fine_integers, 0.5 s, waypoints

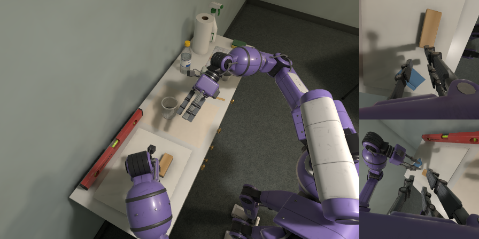R 585 -75 243, 20 80 -56, 28 -60 -75, 28. L 619 173 83, 1 -17 -98, -90 -42 6, 38. Camera 439 384 920, 20 -52 -83, -90 -43 5
58510,-7536,24284,-21830,-1971,-3802,2819,61932,17261,8293,25328,-16030,1537,3815

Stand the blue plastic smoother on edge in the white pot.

58489,-7521,24261,-21836,-1972,-3800,2819,63710,28190,6082,30153,-8732,-24,3815
